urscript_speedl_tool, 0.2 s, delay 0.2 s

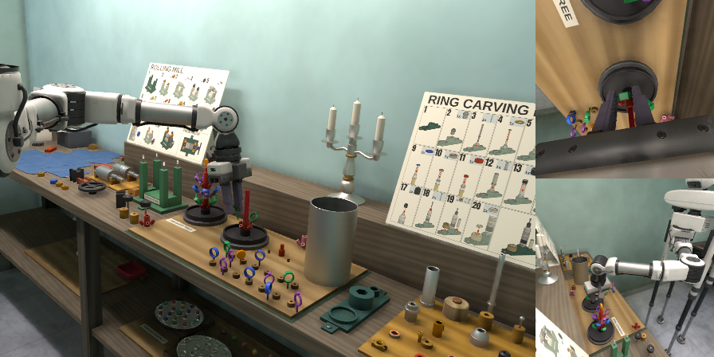R -60 377 1062, 16 98 -13, 64 0 77, 23. Camera 461, 2 27 96, 100 -7 0

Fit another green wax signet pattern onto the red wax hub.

speedl(in_tool([-0.005, 0.004, 0.002, 0.00, 0.00, 0.00]), a=5)
rq_move(205)
